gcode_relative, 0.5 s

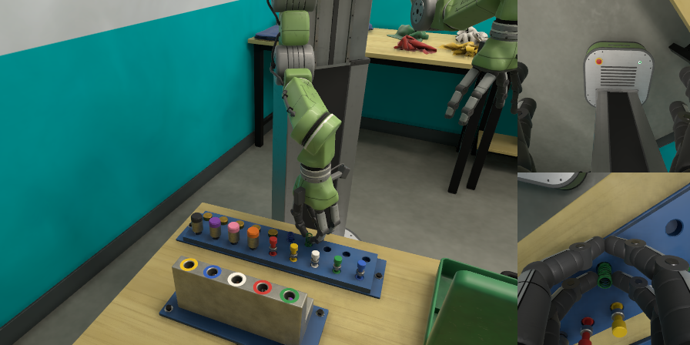R 340 -267 48, -2 9 -100, 97 23 0, 0, tips 18 -5 147, 18 8 146, -18 14 147, -18 -13 147. L 375 103 283, 0 0 -100, 0 -100 0, 126, tips 18 74 147, 18 -74 147, -18 -74 147, -18 74 147. Base. Camera 904 -635 595, -79 33 -51, 39 92 -1

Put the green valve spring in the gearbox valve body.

T1 G91 G1 X23.9 Y-18.2 Z74.1
T2 G91 G1 X-0.5 Y0.3 Z0.2
